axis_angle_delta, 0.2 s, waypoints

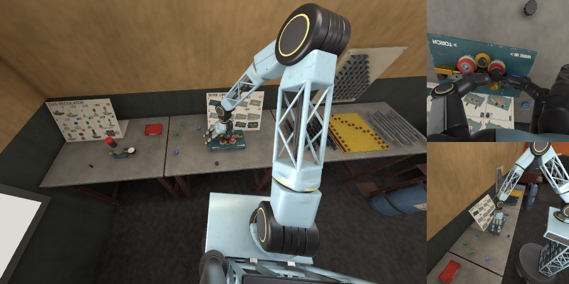R 601 187 960, 0 0 -100, -27 96 0, 29, tips 0 -28 158, 30 125 157, 0 25 160, -30 124 157. Base. Camera 11 209 1770, 56 4 -83, 7 -100 0

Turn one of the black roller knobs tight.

position: -0.1 -0.1 -0.1; rotation: 0.01 0.00 1.00 26.7; gripper: 2.9; thumb: 0.0 0.0 0.0; index: 0.0 -0.1 0.0; middle: 0.0 0.0 0.0
base: 0.0 0.0 0.0
